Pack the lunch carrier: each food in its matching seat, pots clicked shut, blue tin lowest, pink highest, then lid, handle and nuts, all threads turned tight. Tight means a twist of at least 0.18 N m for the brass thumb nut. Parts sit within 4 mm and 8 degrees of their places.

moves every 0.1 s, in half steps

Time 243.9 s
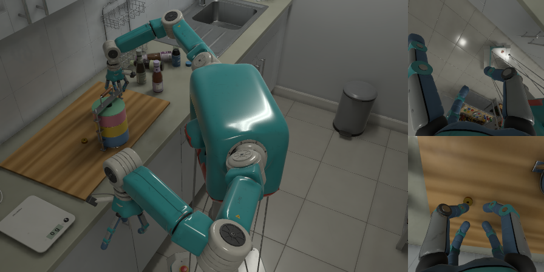C541 R405767635500600501414501449038t500474623i526500623m500525623r475500623e472689649 L458715412500600500420500561042t500528623i596500609m500472623r404500608e515678369

R505560542500496498500
R503536522
R502514508
hold
hold
hold
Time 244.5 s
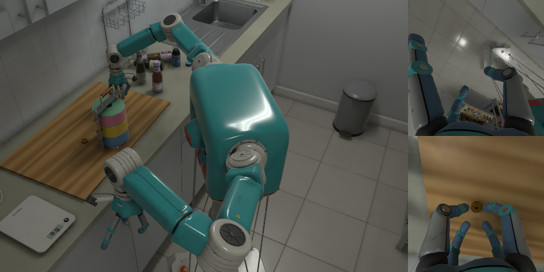C541 R405775639501600500415501448038t500474623i526500623m500525623r475500623e471692649 L459715412500600500420500561042t500528623i596500609m500472623r404500608e515678369

hold
R500514498498500502500
R500534498
R502542498
R500536500
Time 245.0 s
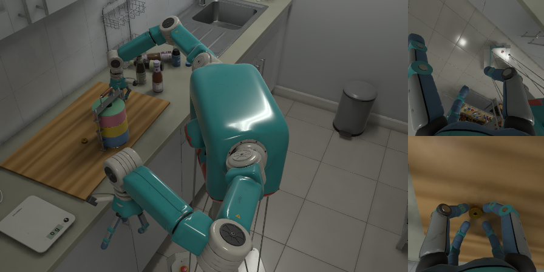C541 R405782638500600500415500448038t500474623i526500623m500525623r475500623e470695649 L458715412500600500420500561042t500528623i596500609m500472623r404500608e515678369

R500522500
R502508500t500504500i496500500m500495500r504500500
R502502500t500505500i495500500r505500500
Rt500505500i495500500m500494500r505500500
Rt500505500i495500500m500494500r505500500
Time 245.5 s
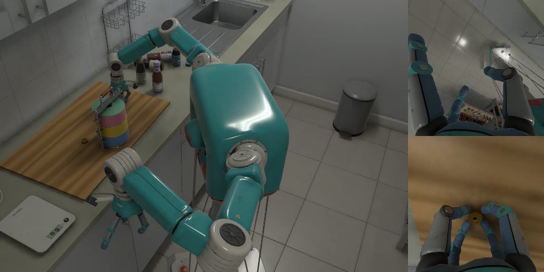C541 R405784638500600500415500448028t500479623i521500623m500520623r479500623e469697649 L459715412500600500420500561042t500528623i596500609m500472623r404500608e515678369

Rt500505500i495500500m500494500r505500500
Rt500505500i495500500m500494500r505500500
Rt500501500i495500500m500499500r501500500
Ri495500500m500499499
Rt500505498i496500498m500493497r506500497
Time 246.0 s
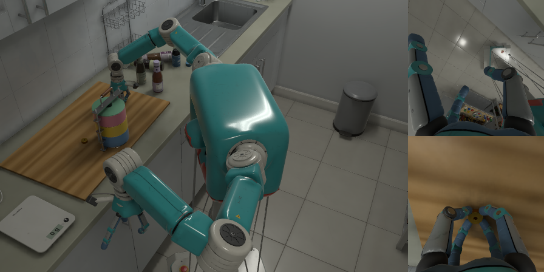C541 R405784638500600500415500448023t500482624i516500624m500518624r481500624e469697649 L459715412500600500420500561042t500528623i596500609m500472623r404500608e515678369

Rt500509496i491500495m500487494r513500494
Rt500510495i489500494m500485493r515500493
R502496500r514500494
R502482500t500509496
R502462498500498500500
